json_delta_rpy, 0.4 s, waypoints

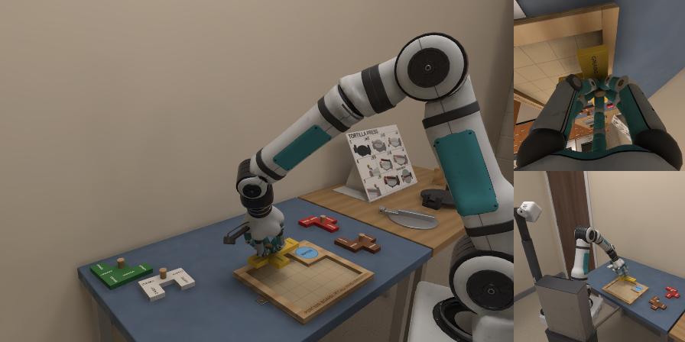R 530 -143 84, 3 -46 -89, 13 -88 46, 13, tips 0 -13 146, 12 -4 146, 9 13 146, -9 12 146, -12 -4 146. Base. Camera 177 674 561, 42 -86 -29, -90 -44 3

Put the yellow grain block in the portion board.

{"arm": {"position": {"x": 0.0, "y": 0.0, "z": -16.0}, "rotation": {"roll": 0.1, "pitch": 0.1, "yaw": 0.1}, "grip": 0.00, "thumb": {"thumb_x": 0.0, "thumb_y": 16.1, "thumb_z": -9.2}, "index": {"index_x": -21.0, "index_y": 8.0, "index_z": -15.4}, "middle": {"middle_x": -14.8, "middle_y": -18.3, "middle_z": -15.0}, "ring": {"ring_x": 14.1, "ring_y": -19.2, "ring_z": -15.1}, "little": {"little_x": 22.0, "little_y": 8.8, "little_z": -16.8}}, "base": {"forward": 0.0, "left": 0.1, "turn_left": 0.0}}
